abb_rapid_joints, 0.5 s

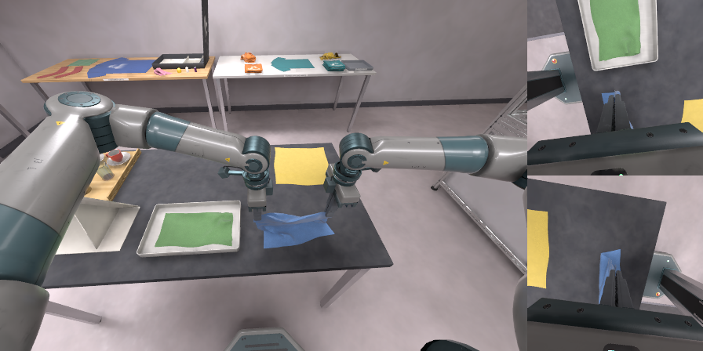R joints 86 51 -99 124 -99 82 -17, 491 -243 134, 0 0 -100, -100 -1 0, 2. L joints 93 16 -106 112 -94 75 7, 491 -3 135, 0 0 -100, 100 0 0, 3. Torso joints 808. Base. Camera 137 -6 685, 70 -3 -71, -5 -100 0
T_ROB_R: MoveAbsJ [86.1,51.1,-98.6,124.1,-98.8,81.6,-16.6], vmax, fine, tool0;
T_ROB_R: g_MoveTo 2.1;
T_ROB_L: MoveAbsJ [92.9,15.5,-106.2,112.2,-93.5,74.6,7.0], vmax, fine, tool0;
T_ROB_L: g_MoveTo 2.7;
Set_torso [808.2];
Set_base [0.0,0.0,0.0];

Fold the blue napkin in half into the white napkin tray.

T_ROB_R: MoveAbsJ [92.0,48.6,-94.4,116.1,-90.3,86.6,-23.0], vmax, fine, tool0;
T_ROB_R: g_MoveTo 3.1;
T_ROB_L: MoveAbsJ [97.7,16.1,-101.6,104.6,-85.4,78.9,-2.4], vmax, fine, tool0;
T_ROB_L: g_MoveTo 3.5;
Set_base [-0.2,0.0,0.0];
